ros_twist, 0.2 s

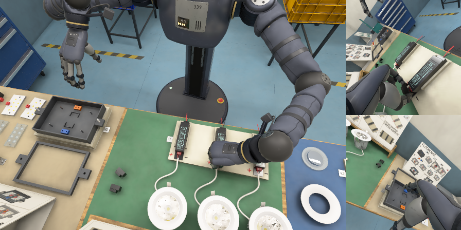R 473 -239 206, 0 0 -100, 100 0 0, 96, tips 15 -12 123, 21 106 124, 4 106 125, -13 107 122, -28 104 102. L 574 242 49, 12 2 -99, 3 100 2, 14, tips 17 -27 124, 15 -66 125, 6 -45 62, -10 -43 56, -22 -42 51. Camera 805 194 698, -46 -20 -86, -34 94 -4

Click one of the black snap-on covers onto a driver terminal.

right_twist: {linear: {x: 0.000, y: 0.000, z: 0.000}, angular: {x: 0.00, y: 0.00, z: 0.00}}
right_gripper: {position: 0.096}
right_thumb: {thumb_x: 0.000, thumb_y: 0.000, thumb_z: 0.000}
right_index: {index_x: 0.000, index_y: 0.000, index_z: 0.000}
right_middle: {middle_x: 0.000, middle_y: 0.000, middle_z: 0.000}
right_ring: {ring_x: 0.000, ring_y: 0.000, ring_z: 0.000}
right_little: {little_x: 0.000, little_y: 0.000, little_z: 0.000}
left_twist: {linear: {x: -0.005, y: -0.001, z: -0.047}, angular: {x: 0.00, y: 0.00, z: 0.00}}
left_gripper: {position: 0.000}
left_thumb: {thumb_x: 0.000, thumb_y: 0.000, thumb_z: 0.000}
left_index: {index_x: 0.000, index_y: 0.000, index_z: 0.000}
left_middle: {middle_x: 0.000, middle_y: 0.000, middle_z: 0.000}
left_ring: {ring_x: 0.000, ring_y: 0.000, ring_z: 0.000}
left_little: {little_x: 0.000, little_y: 0.000, little_z: 0.000}
